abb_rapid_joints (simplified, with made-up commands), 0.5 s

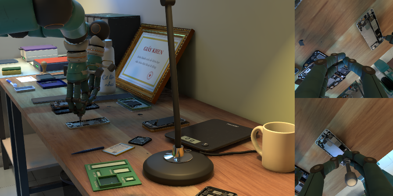R joints 117 52 -92 97 96 -74 -155, 516 -88 58, 0 0 -100, -71 -71 0, 3, tips 0 -9 145, 12 9 146, -12 13 145. L joints 108 31 -73 51 -78 94 -95, 580 46 55, -29 -12 -95, -70 -65 29, 0, tips 0 6 145, 12 -4 146, -12 -3 146. Torso joints 382. Base. Camera 172 -1256 391, 43 87 -25, 90 -45 -2
T_ROB_R: MoveAbsJ [116.7,51.5,-91.8,97.3,95.8,-74.1,-155.1], v10, fine, tool0;
T_ROB_R: g_MoveTo 3.0;
T_ROB_R: Set_thumb [0.0,-9.1,144.8];
T_ROB_R: Set_index [11.5,8.8,145.8];
T_ROB_R: Set_middle [-11.5,13.1,145.4];
T_ROB_L: MoveAbsJ [107.7,31.2,-73.2,50.8,-77.8,93.8,-95.2], v10, fine, tool0;
T_ROB_L: g_MoveTo 0.0;
T_ROB_L: Set_thumb [0.0,5.7,145.1];
T_ROB_L: Set_index [11.5,-3.9,146.2];
T_ROB_L: Set_middle [-11.5,-3.2,146.3];
Set_torso [381.6];
Set_base [0.0,0.0,0.0];

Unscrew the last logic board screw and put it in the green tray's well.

T_ROB_R: MoveAbsJ [116.7,51.7,-91.7,97.5,95.8,-74.2,-154.8], v10, fine, tool0;
T_ROB_R: g_MoveTo 0.0;
T_ROB_R: Set_thumb [0.0,3.8,138.8];
T_ROB_R: Set_index [11.5,3.8,143.8];
T_ROB_R: Set_middle [-11.5,-4.8,137.5];
T_ROB_L: Set_thumb [0.0,3.9,144.4];
T_ROB_L: Set_index [11.5,-2.4,145.4];
T_ROB_L: Set_middle [-11.5,-1.6,145.9];
Set_base [0.2,0.0,0.0];
